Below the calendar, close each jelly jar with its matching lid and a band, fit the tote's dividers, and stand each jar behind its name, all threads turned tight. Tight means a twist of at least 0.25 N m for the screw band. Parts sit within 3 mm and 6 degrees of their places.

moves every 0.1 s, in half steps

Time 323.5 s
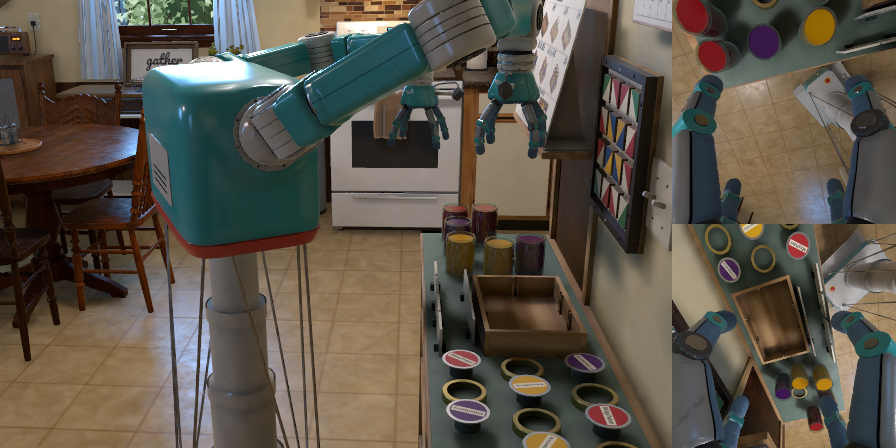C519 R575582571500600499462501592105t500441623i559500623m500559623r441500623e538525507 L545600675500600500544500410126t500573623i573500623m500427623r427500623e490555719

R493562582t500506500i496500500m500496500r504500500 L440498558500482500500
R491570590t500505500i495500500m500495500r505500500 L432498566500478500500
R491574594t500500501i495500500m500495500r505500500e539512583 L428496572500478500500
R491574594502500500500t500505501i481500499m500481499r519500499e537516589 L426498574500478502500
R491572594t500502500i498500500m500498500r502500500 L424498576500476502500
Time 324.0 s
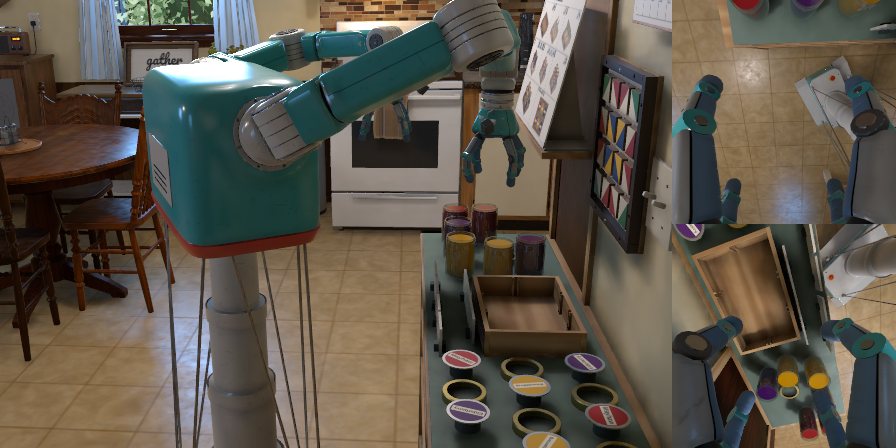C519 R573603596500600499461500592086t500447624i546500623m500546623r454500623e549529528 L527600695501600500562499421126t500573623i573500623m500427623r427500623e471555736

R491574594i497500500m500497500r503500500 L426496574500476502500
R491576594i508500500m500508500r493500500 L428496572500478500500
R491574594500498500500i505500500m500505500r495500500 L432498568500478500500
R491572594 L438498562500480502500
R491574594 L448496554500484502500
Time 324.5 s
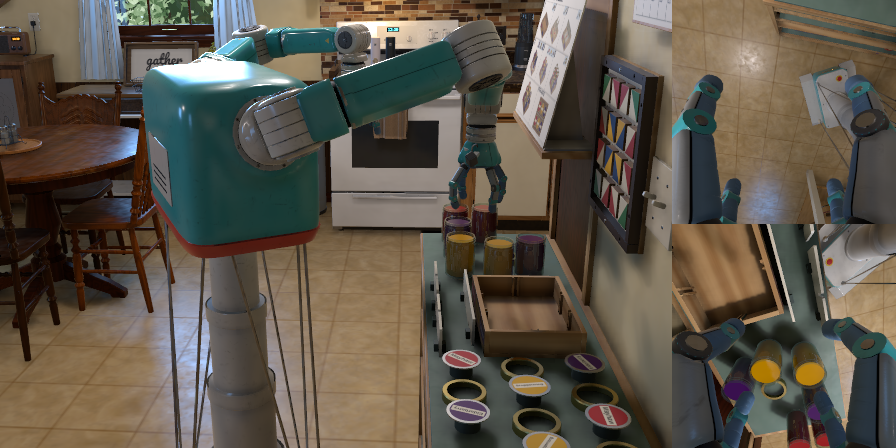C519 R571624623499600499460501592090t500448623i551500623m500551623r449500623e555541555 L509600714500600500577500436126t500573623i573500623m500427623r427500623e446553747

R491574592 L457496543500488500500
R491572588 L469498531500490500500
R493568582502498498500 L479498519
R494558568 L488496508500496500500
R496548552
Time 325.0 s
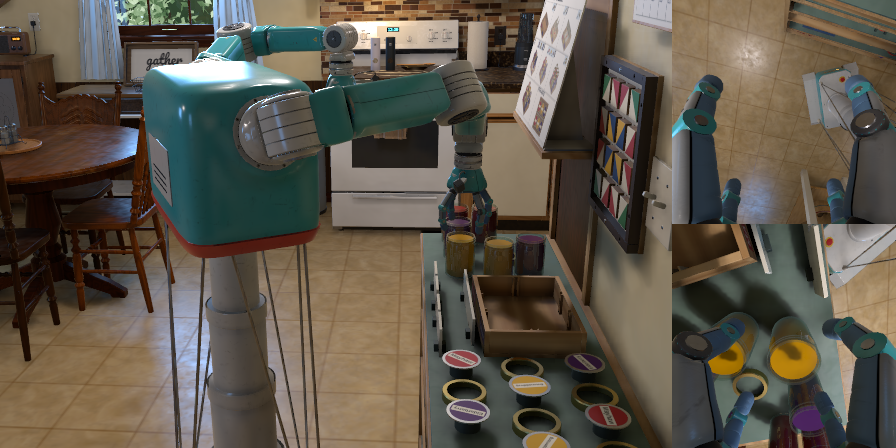C519 R570643645500600499459501591090t500448623i552500623m500552623r448500623e551559579 L503600720501600500581499441126t500573623i573500623m500427623r427500623e436552748

R497534534
R497524520
R498512508
hold
hold
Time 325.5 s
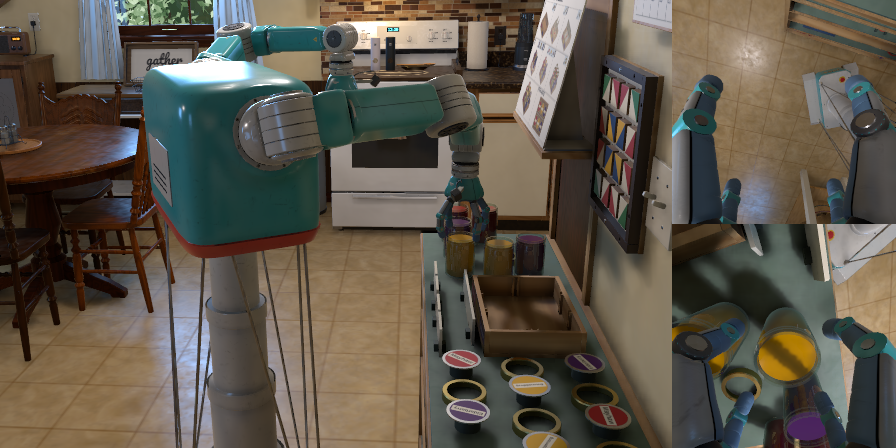C519 R569648649500600500459500591090t500448623i552500623m500552623r448500623e548566585 L503600720500600500581499441126t500573623i573500623m500427623r427500623e436552748

hold
hold
R498496500
R498494500 L498496498
hold
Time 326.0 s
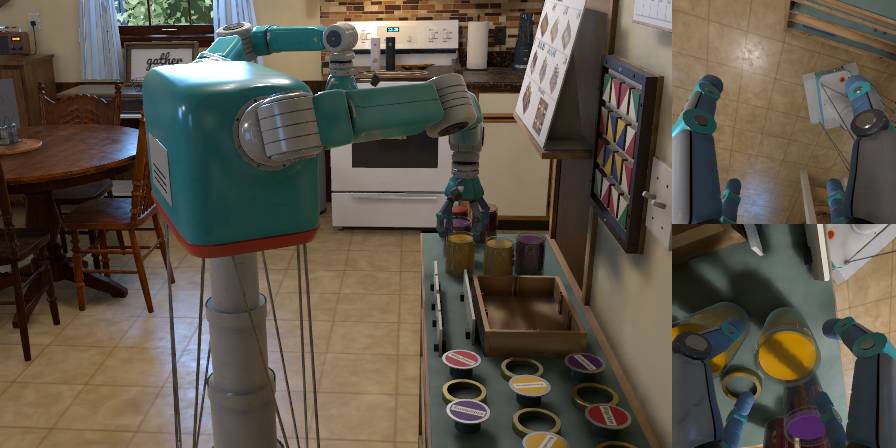C519 R570647649500600500459500591090t500448623i552500623m500552623r448500623e548566585 L503600720500600500581499441126t500573623i573500623m500427623r427500623e436552748

R498494498
L496496500
hold
hold
R498498500e504516492
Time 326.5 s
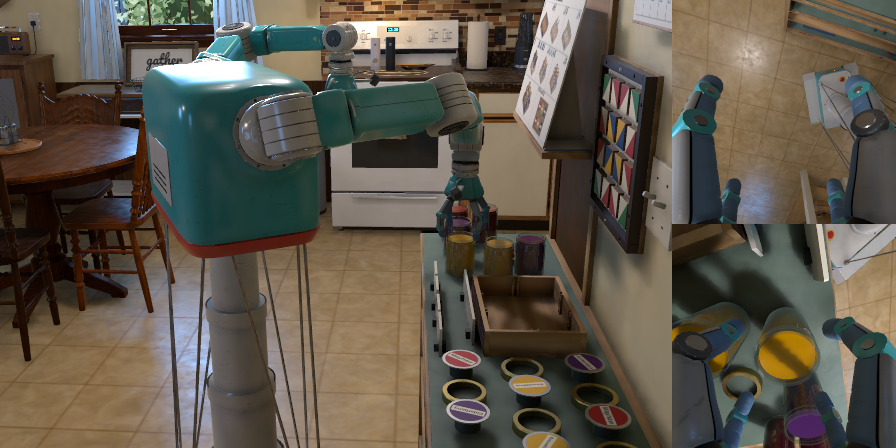C519 R569647649500600500459500591090t500448623i552500623m500552623r448500623e548565585 L503600720501600500581499441126t500573623i573500623m500427623r427500623e436551748

Re508528486 Le502494498
R498498498e507536484
R498496500500498500500e504532486 L500496498
Re502536488
R498496500e502540490
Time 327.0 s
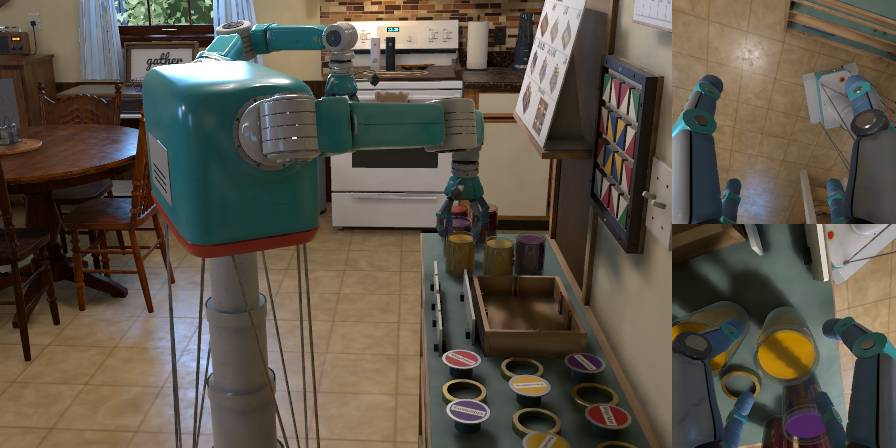C519 R569647649500600500459500591090t500448623i552500623m500552623r448500623e549574582 L503600720501600500581499441126t500573623i573500623m500427623r427500623e436551748

Re500542488
Re498536492
hold
hold
hold
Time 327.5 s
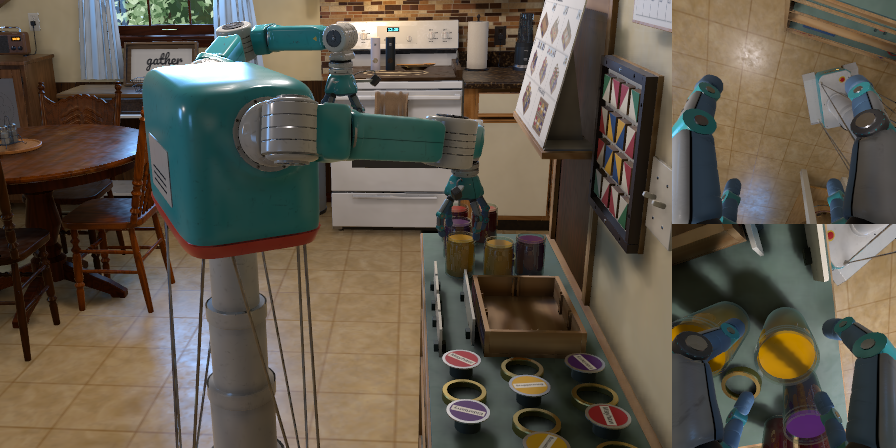C519 R569647649500600500459500591090t500448623i552500623m500552623r448500623e549581580 L503600720500600500581499441126t500573623i573500623m500427623r427500623e436551748

R496504500
R494510502
R496522502
R498530500502500500500t500504500i496500500m500496500r504500500
R498532498t500506500i493500500m500493500r507500500
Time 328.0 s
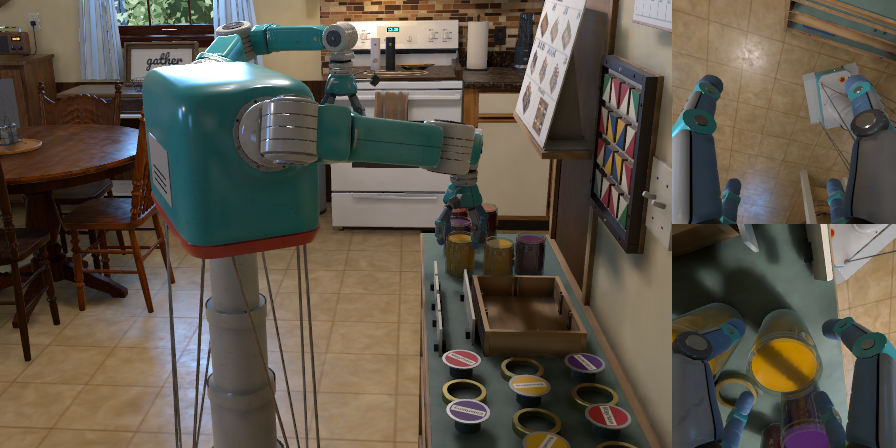C519 R569653649500600500459500591087t500449623i550500623m500550623r450500623e548583581 L503600720500600500581499441126t500573623i573500623m500427623r427500623e436551748

R498528498t500504500i497500500m500497500r503500500
R498520500t500505500i493500500m500493500r507500500
R500512500t500511499i485500498m500485498r515500498
Rt500499500i498500500m500498500r502500500
Ri505500500m500505500r495500500
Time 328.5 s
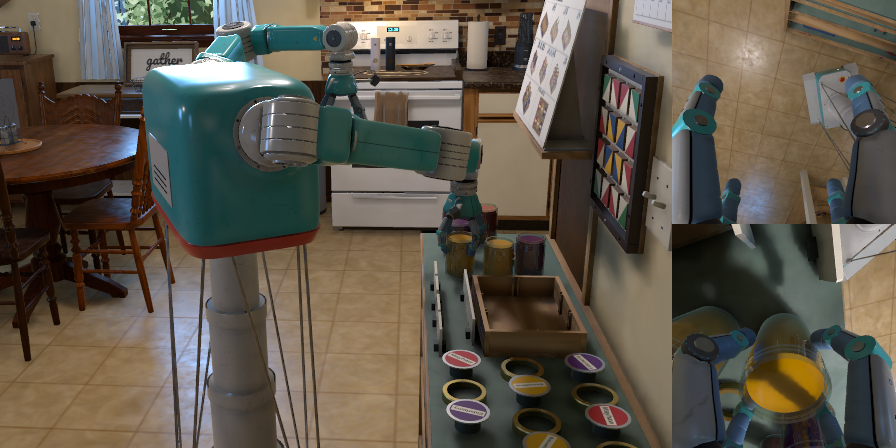C519 R569658649500600500459500591070t500457623i540500623m500540623r460500623e547586582 L503600720500600500581499441126t500573623i573500623m500427623r427500623e436551748

Rt500503501i501500501m500501501r503500501
Rt500505500i500500501m500500501r505500500
Rt500505500i499500500m500499500r505500500
Rt500505500i501500500m500501500r505500500
Rt500505500r505500500
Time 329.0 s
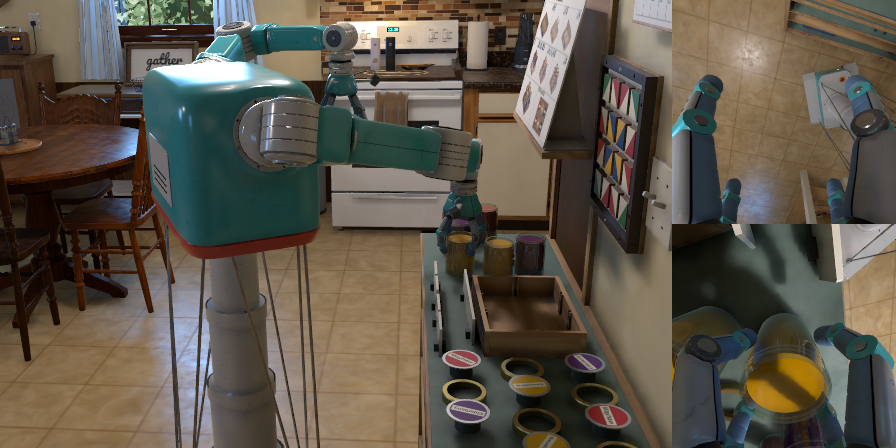C519 R569658649500600500459500591068t500461623i543500623m500543623r462500623e547586582 L503600720500600500581499441126t500573623i573500623m500427623r427500623e436551748

Rt500505500m500501500
Rr500500499
Rt500509498i487500498m500487498r513500497
R496498500t500518494i473500493m500473493r525500491
Rt500524491i465500488m500465488r534500486
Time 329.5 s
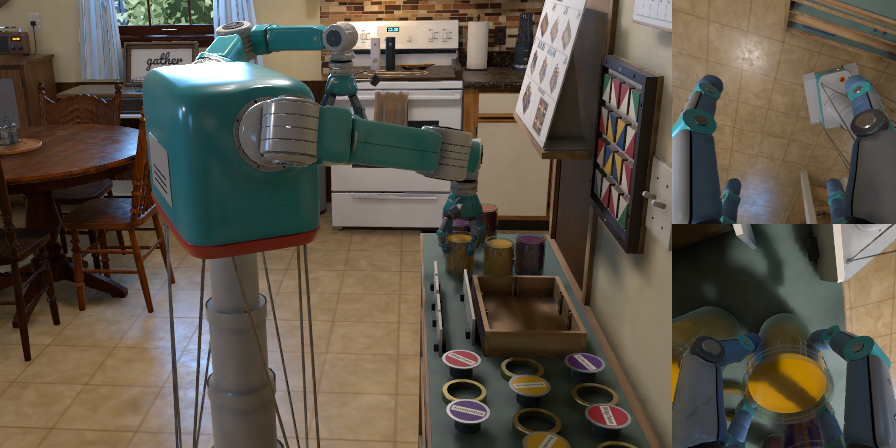C519 R569658649500600500459500591059t500465623i538500623m500538623r465500623e547586582 L503600720500600500581499441126t500573623i573500623m500427623r427500623e436551748

Rt500523491i469500489m500470489
Ri470500489
hold
hold
R496484498
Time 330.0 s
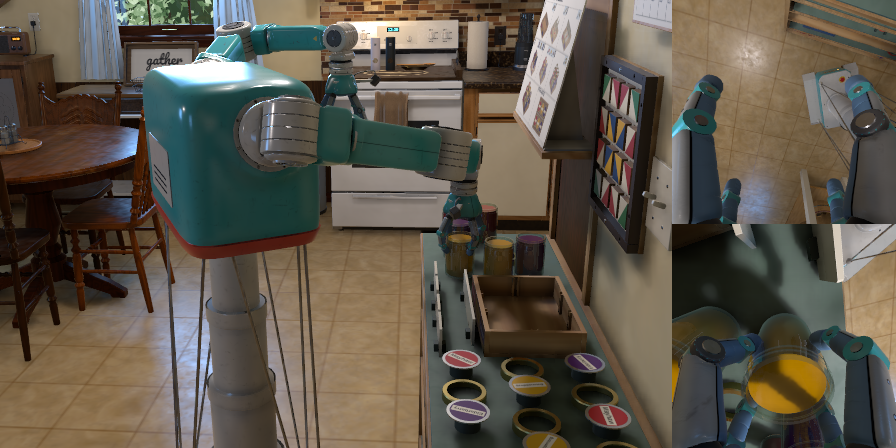C519 R569658649500600500459500591059t500466623i538500623m500538623r466500623e547586582 L503600720500600500581499441126t500573623i573500623m500427623r427500623e436551748

R492472496
R486474490
R477486483
R473496481
R475498483
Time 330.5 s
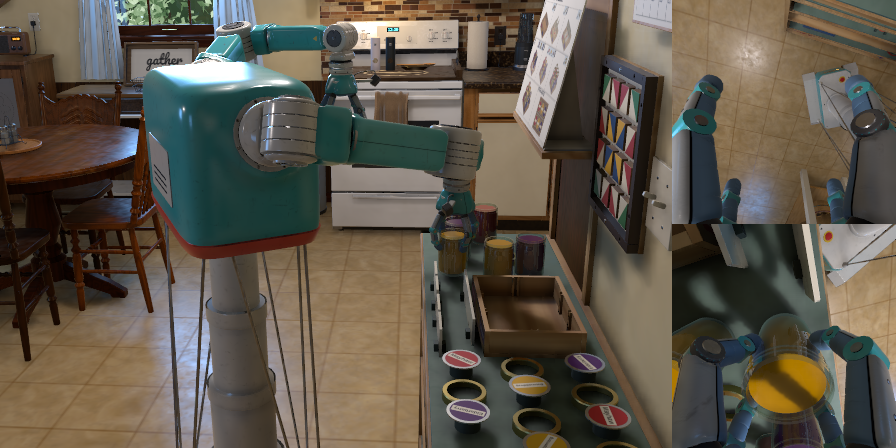C519 R564655646500600500459500591059t500466623i538500623m500538623r466500623e550585577 L503600720500600500581499441126t500573623i573500623m500427623r427500623e436551748

R484498489
hold
hold
hold
Ri470499489m499470489r532499486
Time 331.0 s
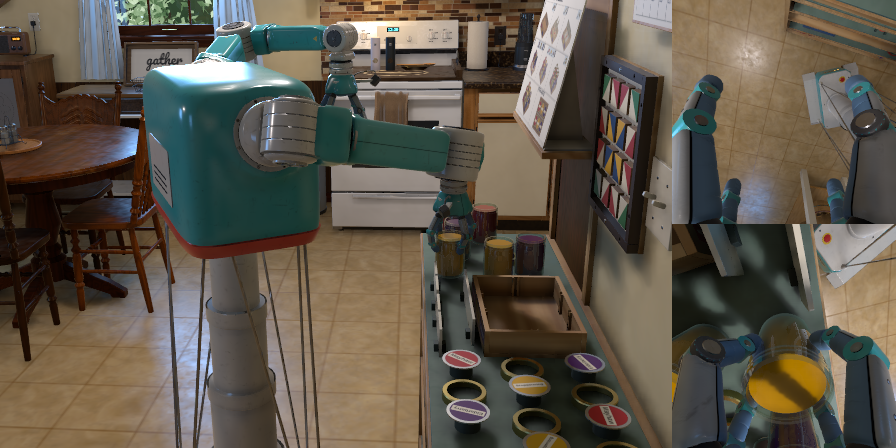C519 R563655645500600500459500591059t500466623i538500623m500538623r466500623e551585575 L503600720500600500581499441126t500573623i573500623m500427623r427500623e436551748

R498496500i470499489m499470489r532499486
R498500500i470499489m499470489r532499486
R498504500i470499489m498470489r532499486
R498504498i470499489m498470489r532499486
R498502498i470499489m498470489r532499486
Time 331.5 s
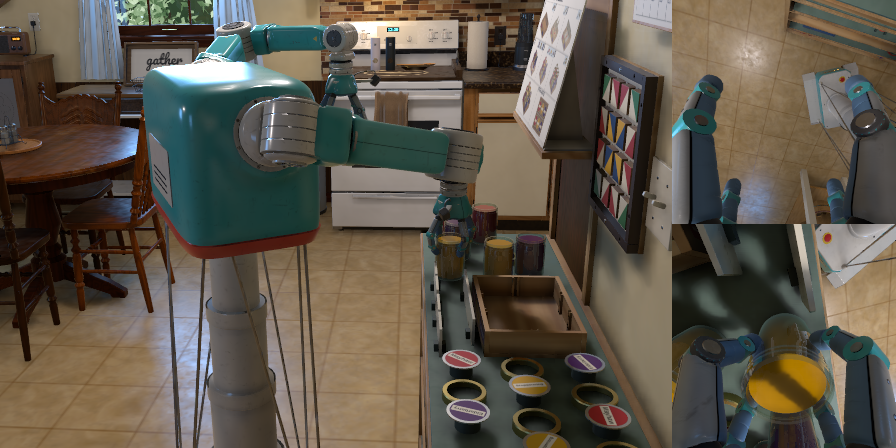C519 R563657645500600500459500591059t500466623i538500623m500538623r466500622e551586575 L503600720500600500581499441126t500573623i573500623m500427623r427500623e436551748

R498500500i470499489m498470489r532499486
R498500500i470499489m498470489r532499486
R498502500i470499489m498470489r532499486
R498502498i470499489m498470489r532499486
R498494500i470499489m498470489r532499486
